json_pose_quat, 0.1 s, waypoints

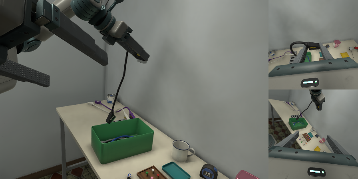R 562 -234 550, 30 83 -47, 90 -8 43, 128. L 633 158 541, 59 57 -57, 70 -72 0, 55. Camera 737 -546 627, -16 94 -30, 98 19 8
{"right": {"position": [0.562, -0.234, 0.550], "rotation": [0.180, -0.558, -0.652, -0.480], "gripper": 0.128}, "left": {"position": [0.633, 0.158, 0.541], "rotation": [0.173, -0.821, -0.335, -0.428], "gripper": 0.055}}

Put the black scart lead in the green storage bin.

{"right": {"position": [0.561, -0.234, 0.550], "rotation": [0.180, -0.558, -0.653, -0.480]}, "left": {"position": [0.630, 0.160, 0.470], "rotation": [0.173, -0.822, -0.338, -0.425], "gripper": 0.045}}
